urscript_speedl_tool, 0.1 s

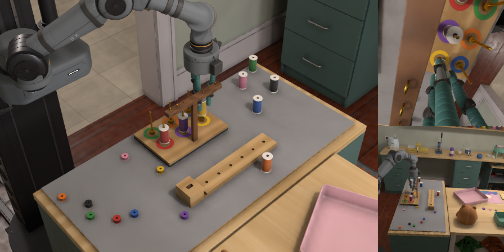R 17 1032 1247, 0 100 0, -98 0 -21, 27. Camera 1136, -1 67 74, 100 2 0

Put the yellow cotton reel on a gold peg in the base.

speedl(in_tool([0.000, 0.000, 0.054, 0.00, 0.00, 0.00]), a=5)
rq_move(207)
